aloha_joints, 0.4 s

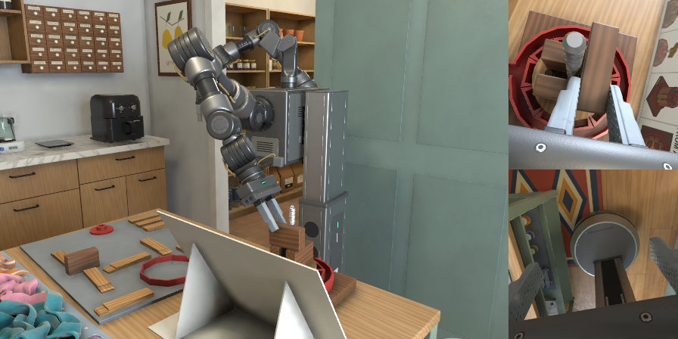R joints 149 -7 -132 99 -31 51 -158, 454 -13 354, 0 0 -100, 0 -100 0, 110. L joints 6 126 -134 118 -3 -4 -117, -270 599 186, -58 4 -81, 6 100 0, 27. Torso joints 738. Base. Camera -797 1483 563, 54 -81 -22, -83 -56 0
[0.108, 2.193, -2.332, 2.057, -0.057, -0.062, -2.035, 0.25, 2.606, -0.122, -2.297, 1.733, -0.533, 0.889, -2.766, 1.00, 0.738, 0.000, 0.000, 0.000]

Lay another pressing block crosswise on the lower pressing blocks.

[0.113, 2.189, -2.337, 2.051, -0.055, -0.055, -2.038, 0.39, 2.606, -0.123, -2.297, 1.733, -0.533, 0.889, -2.766, 1.00, 0.738, 0.000, 0.000, 0.000]
